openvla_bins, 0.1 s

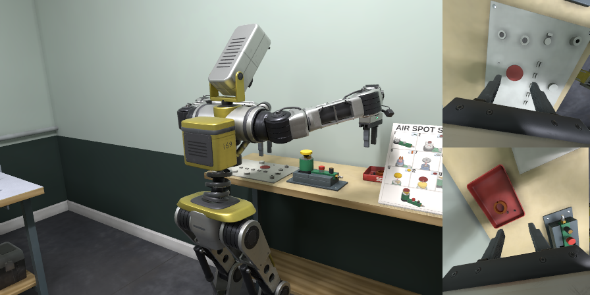R 616 -19 1553, 6 97 24, -73 20 -66, 50. L 212 21 1799, 6 97 23, -63 22 -74, 61. Base. Camera 536, -6 -97 -23

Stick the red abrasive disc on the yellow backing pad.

128 128 128 128 128 128 117 128 139 132 128 128 128 143 128 128 128
